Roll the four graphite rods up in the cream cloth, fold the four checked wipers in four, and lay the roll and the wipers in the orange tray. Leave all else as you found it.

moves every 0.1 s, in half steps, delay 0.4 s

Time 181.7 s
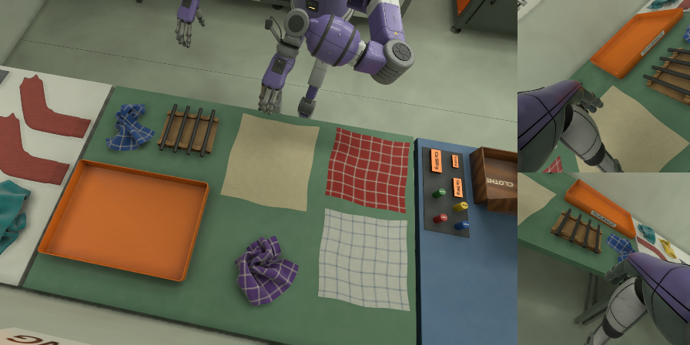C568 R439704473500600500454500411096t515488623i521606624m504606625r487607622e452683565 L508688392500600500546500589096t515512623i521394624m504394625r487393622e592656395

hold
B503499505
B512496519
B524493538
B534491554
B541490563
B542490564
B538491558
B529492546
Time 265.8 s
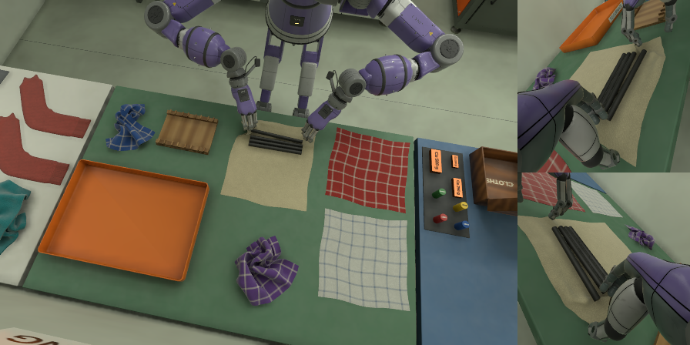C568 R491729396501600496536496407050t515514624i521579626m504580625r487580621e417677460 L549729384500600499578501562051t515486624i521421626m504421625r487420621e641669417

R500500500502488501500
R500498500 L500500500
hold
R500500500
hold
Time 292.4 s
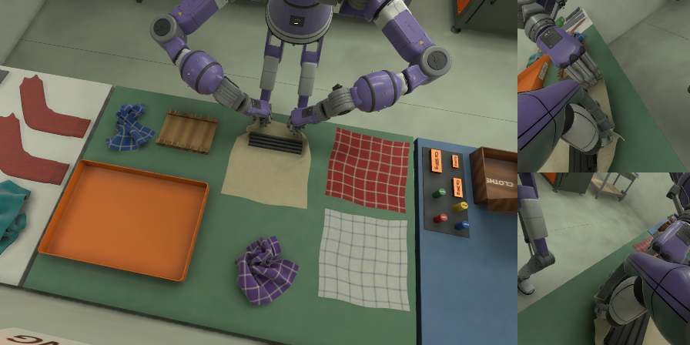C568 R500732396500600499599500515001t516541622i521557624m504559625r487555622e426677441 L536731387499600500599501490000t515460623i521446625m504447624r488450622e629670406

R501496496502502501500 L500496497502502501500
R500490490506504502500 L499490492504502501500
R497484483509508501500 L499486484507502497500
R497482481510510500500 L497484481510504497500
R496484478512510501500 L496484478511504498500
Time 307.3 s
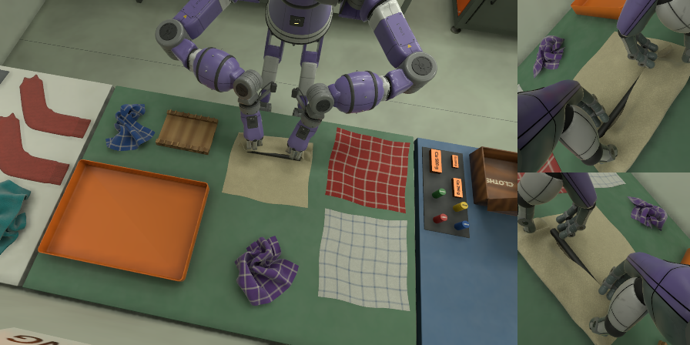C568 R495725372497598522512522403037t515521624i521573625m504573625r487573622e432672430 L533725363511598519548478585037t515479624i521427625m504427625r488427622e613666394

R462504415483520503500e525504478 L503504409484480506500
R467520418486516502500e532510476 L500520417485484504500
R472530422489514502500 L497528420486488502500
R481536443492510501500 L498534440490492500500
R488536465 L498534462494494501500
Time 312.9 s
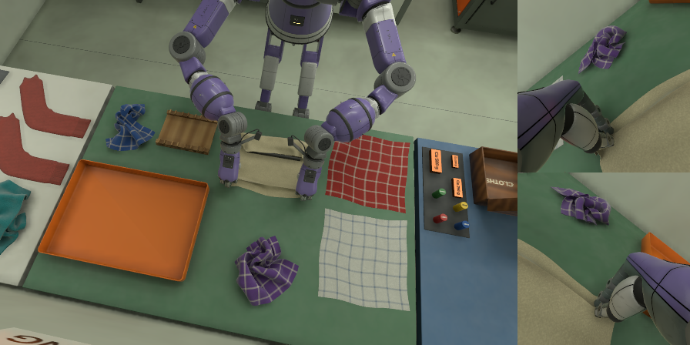C568 R478736337501600499481500402000t514539625i521549625m504550625r487547622e442678425 L535737326500600499519501598000t515464625i522451625m503452626r488453622e601674392

hold
R499506502 L500506503
R500502503 L502502504
R499494504 L502494504
R501488506 L502488504
R501482506 L501484506
R500482503 L501484506
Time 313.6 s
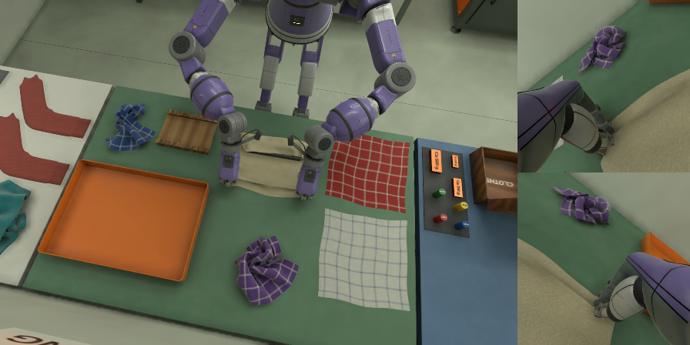C568 R478736337500600500481500402000t514539625i521549625m504550625r487547622e442678425 L535736326500600499519501598000t515463625i522451625m504453626r488453622e602674392

R500484503 L500486503
R500490503 L502490501
L502494501
hold
hold
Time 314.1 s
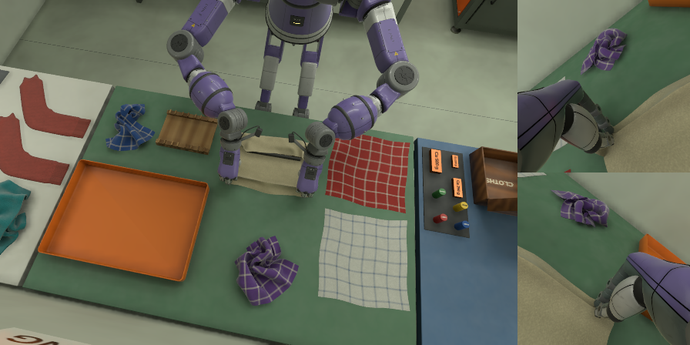C568 R478733338500600500481500402000t514539625i521548625m504549625r487547622e440677425 L535733327500600499519501598000t516463625i522451625m504453626r488453622e603672392

hold
R500494503 L500494503
R501486506 L501488508
R502478511 L504480512
R505476518 L505476518
R504470525502500501500 L506470523502500501500
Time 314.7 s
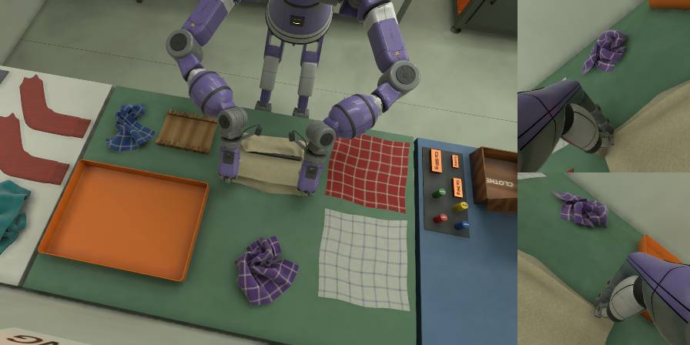C568 R478732339500600500481500402000t514539625i521548625m504549625r487547622e440677426 L535732328500600499519501598000t516463625i522451625m504453626r488453622e604672392

R504468532 L505466531
R506470536 L506470536
R509474540 L509474543
R510476546e477486516 L510476546e527484507
R509478550 L509478550
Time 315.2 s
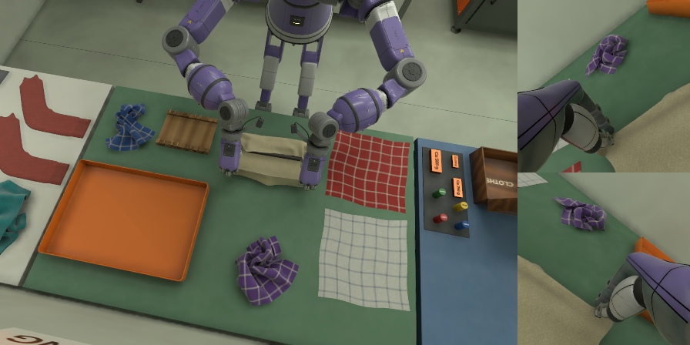C568 R480724345500600500481500402000t514539625i521548625m504549625r487547622e436674428 L537724334500600499519501598000t516463625i522451625m504453626r488453622e609669393

R509480553 L509482553
R509486553 L512486552
R511492551 L511492551
R511498551 L511500551
R508506547 L508508547
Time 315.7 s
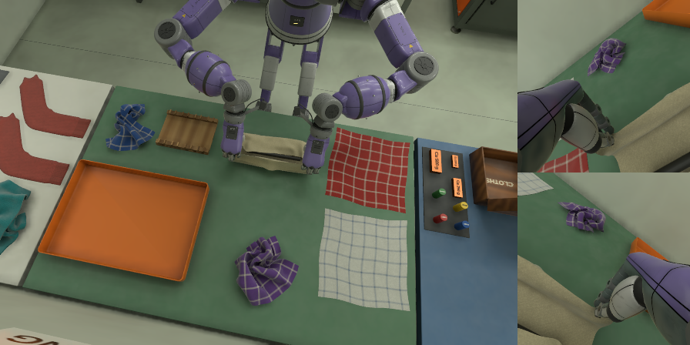C568 R482718356500600500481500402000t514539625i521548625m504549625r487547622e431672432 L539719345500600499519501598000t516463625i522451625m504453626r488453622e616666396

R508512547 L510512548e515502510
R510518548 L508516547e515502510
R510520548 L510520548
R508522545 L508524545
R507524542 L507524542
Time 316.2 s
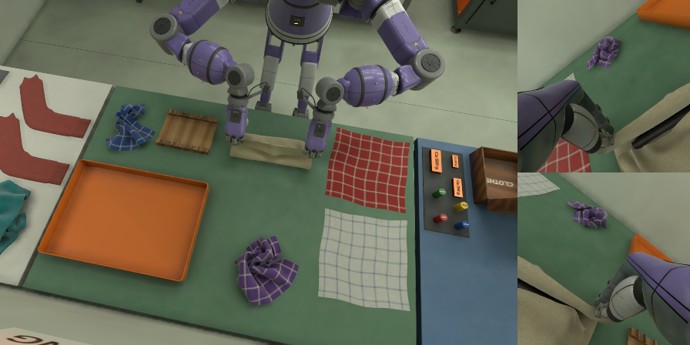C568 R484718369500600500481500402000t514539625i521548625m504549625r487547622e427673438 L541719358500600499519501598000t516463625i522451625m504453626r488453622e621667399

R507522539e492506514 L509520540
R508520537 L508518537
R506518536 L508518535
R506518533 L506520533
R507518532 L507518532
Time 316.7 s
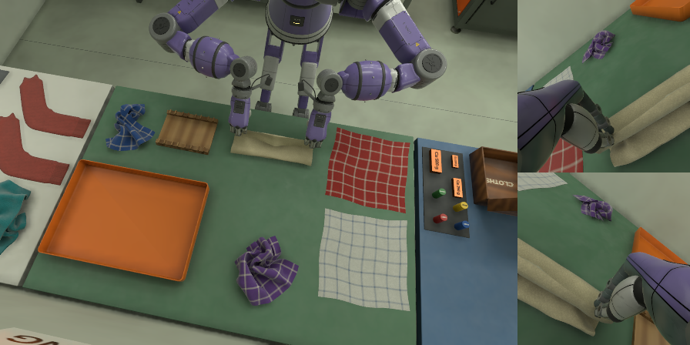C568 R487724381500600500481500402000t514539625i521548625m504549625r487547622e425676442 L544724370500600499519501598000t516463625i522451625m504453626r488453622e625670402

R505518531 L505518531
R505518531 L505518528e502506504
R505516528 L505518528
R504516522 L504514522
R503512517 L505514518
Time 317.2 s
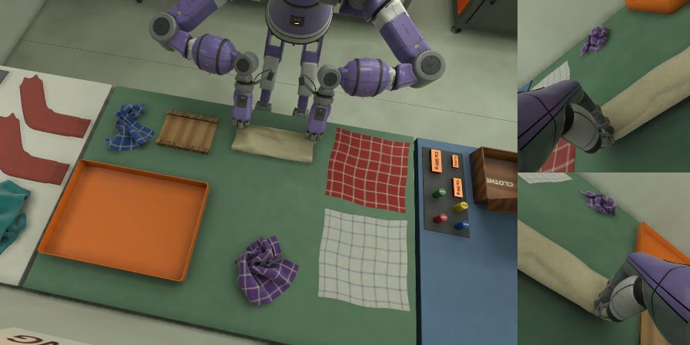C568 R488729390500600500481500402000t514539625i521549625m504549625r487547622e424679446 L545729378500600500519501598000t516463625i522451625m504453626r488453622e626674405

R502510511 L504510512
R501508508 L501506508
hold
L500502500
hold
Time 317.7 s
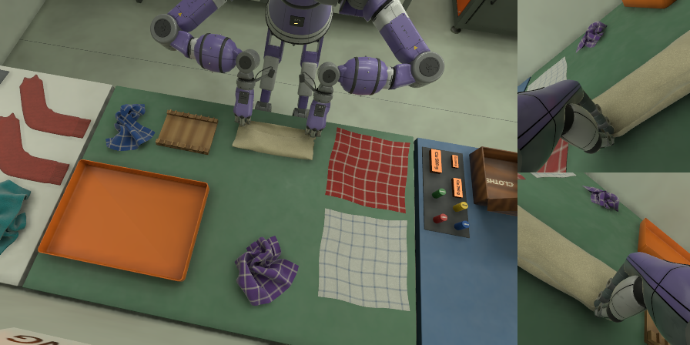C568 R489732395500600500481500402000t514539625i521549625m504549625r487547622e423681448 L547732384500600500519501598000t516463625i522451625m504453626r488453622e627675406

hold
hold
R500502503 L500502503
R501504506 L501506506
R501508508 L501508508
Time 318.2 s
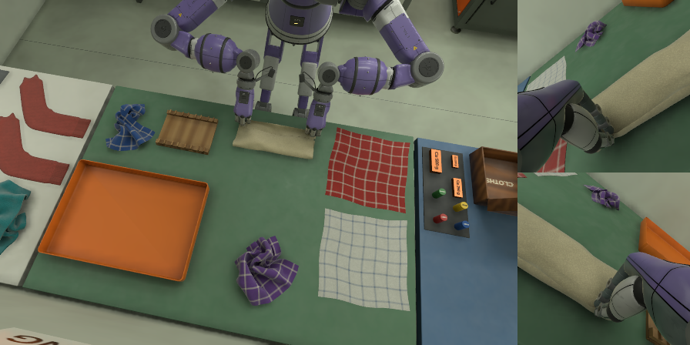C568 R489733396500600500481500402000t514539625i521549625m504549625r487547622e424681448 L547733384500600500519500598000t516463625i522451625m504453626r488453622e627676406

R500510510 L502510511
R501510508 L503508510
R501506508 L503506507
Re498496499 L500504503
hold
L500500500
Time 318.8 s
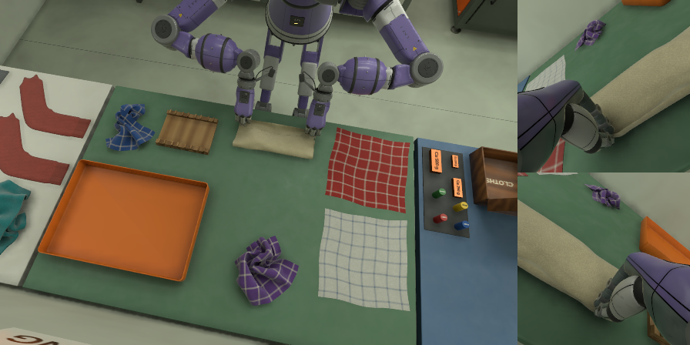C568 R490734397500600500481500402000t514539625i521549625m504549625r487547622e424683449 L547735386500600500519500598000t516463625i522451625m504453626r488453622e628677407

hold
hold
Rt502510497i500496499m500500499r500502500 Lt500491498i499504499m500500499r500498500
Rt501502498i500504500m500506499r500508500 L500500503t500498499i499496500m500493500r500492500
R502502501t501494499i500509501m500511500r500514500 Lt500504500i499490501m500487500r500486500
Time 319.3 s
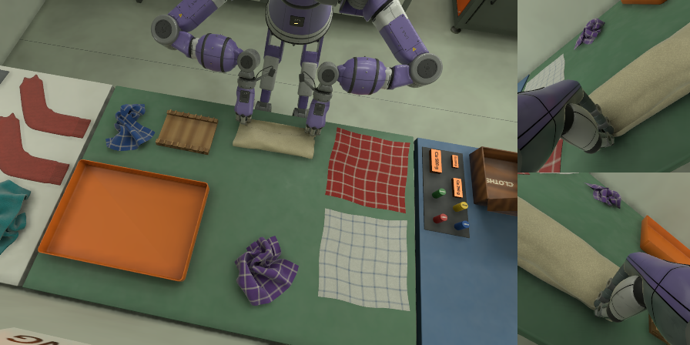C568 R490735398500600500481500402000t514539625i521549625m504549625r487547622e423682449 L547735387500600500519500598000t516463625i522451625m504453626r488453622e628677407

Rt501492499i500513500m500511500 Lt500506500i500490500m500487500
Rt501492500i500514500r500508500 Lt500507500i500490500m500491500r500492500
Ri500509499m500503500 Lt500503500i500495500
Ri500503499 Li500498500r500498500
hold
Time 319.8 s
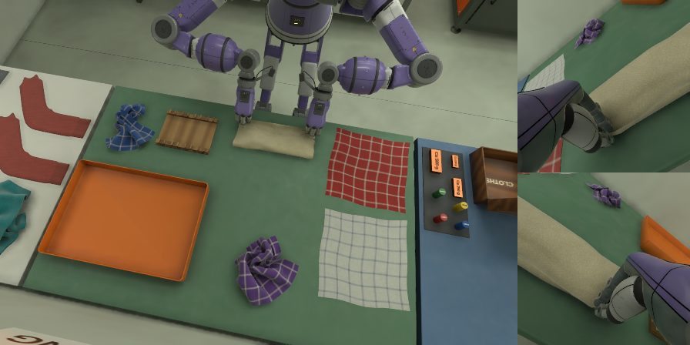C568 R490735398500600500481500402007t515535624i521555627m504559625r487559622e424682449 L547735387500600500519500598009t515465625i521442626m504442625r488441622e628677407

R499498502
hold
R499500502 L500500503
R500500503
hold
hold
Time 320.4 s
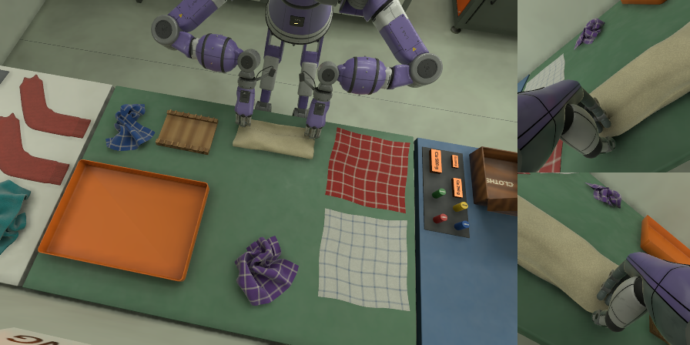C568 R490735398500600500481500402016t515531624i521562625m504562625r487563622e423682449 L547735387500600500519500598016t515469625i521438626m504438625r488437622e628677407

hold
R500494497 L498494499
R501488496 L498486496503500500500
R501478491503500500500 L497476493504500498500
R501474491506500499500 L499474492506500499500
R501474491 L496476492
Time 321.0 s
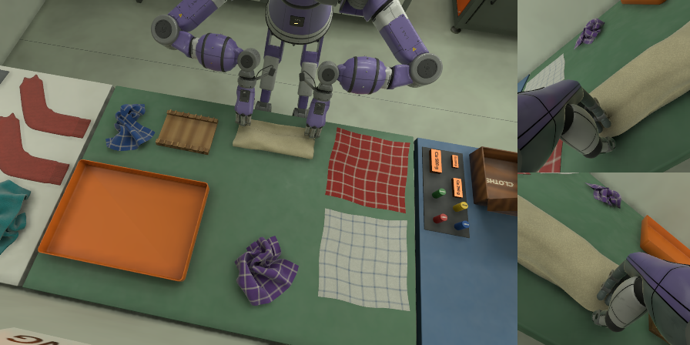C568 R490735399500600500481500402016t515531624i521562625m504562625r487563622e423682449 L547735388500600500519500598016t515469625i521438626m504438625r488437622e628677407

R500482493503500500500 L496482495503500500500
R500490497
hold
L500500500
hold
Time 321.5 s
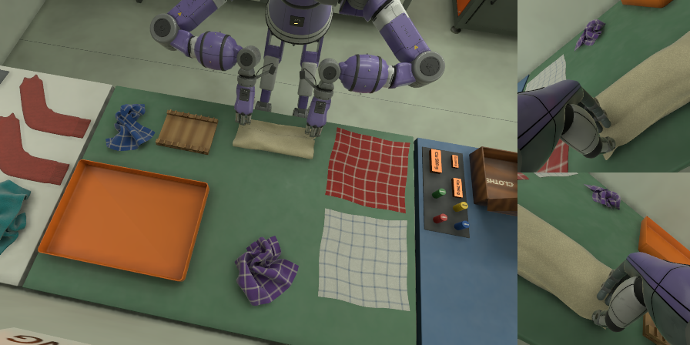C568 R490729397500600503481503402016t515531624i521562625m504562625r487563622e423680447 L546730386500600503519497598016t515469625i521438626m504438625r488437622e627674405

R501500498t500497500i500504500m500504500r500504500 Lt500502500i500498500m500498500r500498500
R501500496t500491500i500510500m500510500r500510500 L500498497t500508500i500492500m500492500r500493500
R502498494498500499500t500486500i500514500m500514500r501510500 L499498494499500502500t500513500i500487500m500487500r500487500
R501496491t500483500i500517500m500516500r500515500 L496496492t500516500i500484500m500485500r500486500e500492497
R501494488498500496500t500482500i500517500m500517500r500513500 L495496489500498503500t500517500i500483500m500484500r500487500e498490496
R503494485498500496500t500482500i500517500m500518500r500516500 L492494487499500504500t500518500i500483500m500483500r500485500
